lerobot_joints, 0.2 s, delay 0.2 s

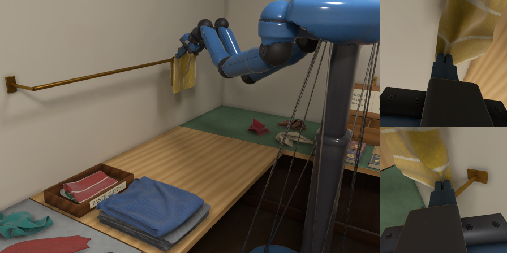R joints 14 50 95 9 -101 -97, 737 -338 492, 70 -1 -71, 71 -1 70, 3. L joints -37 65 61 -25 -87 -62, 737 -158 492, 71 -1 -70, -70 1 -71, 2. Torso joints 751. Base. Camera -332 1453 769, 49 -80 -33, -85 -53 2
{"right_j1.pos": 13.5, "right_j2.pos": 50.1, "right_j3.pos": 95.1, "right_j4.pos": 9.2, "right_j5.pos": -101.1, "right_j6.pos": -97.1, "right_grip.pos": 3, "left_j1.pos": -36.8, "left_j2.pos": 64.5, "left_j3.pos": 61.5, "left_j4.pos": -25.0, "left_j5.pos": -87.1, "left_j6.pos": -61.5, "left_grip.pos": 3, "t1.pos": 751.2, "forward.pos": 0.0, "left.pos": 0.0, "turn_left.pos": 0.0}

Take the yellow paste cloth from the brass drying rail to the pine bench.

{"right_j1.pos": 13.6, "right_j2.pos": 50.1, "right_j3.pos": 95.6, "right_j4.pos": 9.4, "right_j5.pos": -101.5, "right_j6.pos": -96.9, "right_grip.pos": 5, "left_j1.pos": -36.9, "left_j2.pos": 64.4, "left_j3.pos": 62.0, "left_j4.pos": -25.0, "left_j5.pos": -87.5, "left_j6.pos": -61.7, "left_grip.pos": 5, "t1.pos": 751.2, "forward.pos": 0.1, "left.pos": 0.0, "turn_left.pos": 0.0}
